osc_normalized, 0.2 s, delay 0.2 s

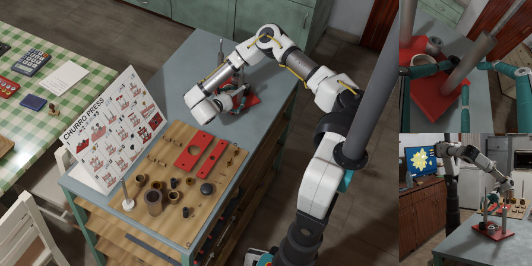R 474 -446 102, -11 -92 -38, -99 10 5, 52, tips 0 -36 199, 26 15 199, -26 15 199. Base. Camera -22 767 1461, 31 -54 -78, -87 -50 0

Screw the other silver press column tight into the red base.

[0.020, 0.010, 0.042, 0.199, -0.026, -0.006, 0.43, 0.000, 0.007, 0.000, 0.000, 0.000, 0.000, 0.000, 0.000, 0.000, 0.000, 0.000, 0.000]
